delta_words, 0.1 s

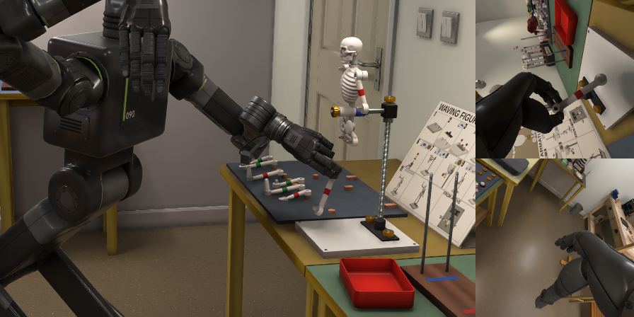R -124 189 1206, 0 100 0, 9 0 -100, 96, tips 15 -12 123, 21 106 124, 4 106 125, -13 107 122, -28 104 102. L 236 475 1733, 83 53 17, -22 3 97, 13, tips 15 -33 124, 23 -60 125, 6 -61 125, -10 -43 56, -22 -42 51. Base. Camera 617, 1 25 97, 100 -3 0

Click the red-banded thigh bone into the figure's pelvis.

R right 0 L left 13 up 26 near 42 tipnear 2 ccw 1 tipright 13 close 13t502484495i499507498m500507497r500500500l501501501
